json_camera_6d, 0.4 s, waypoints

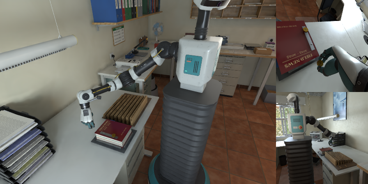R -325 229 1086, 3 70 71, 21 69 -69, 18, tips 15 30 124, 24 64 125, 6 63 125, -10 43 56, -22 42 51. Base. Camera 864, -4 -86 -51
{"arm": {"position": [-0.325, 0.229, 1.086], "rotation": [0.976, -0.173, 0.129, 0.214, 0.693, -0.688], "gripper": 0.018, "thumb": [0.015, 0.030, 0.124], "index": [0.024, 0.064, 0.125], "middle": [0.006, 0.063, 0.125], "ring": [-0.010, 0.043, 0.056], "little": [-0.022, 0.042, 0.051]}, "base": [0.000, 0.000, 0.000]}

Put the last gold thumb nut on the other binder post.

{"arm": {"position": [-0.283, 0.245, 1.073], "rotation": [0.777, -0.408, 0.479, 0.629, 0.512, -0.584], "gripper": 0.003, "thumb": [0.016, 0.043, 0.121], "index": [0.023, 0.056, 0.123], "middle": [0.006, 0.058, 0.123], "ring": [-0.010, 0.043, 0.056], "little": [-0.021, 0.042, 0.051]}, "base": [0.000, 0.000, 0.001]}
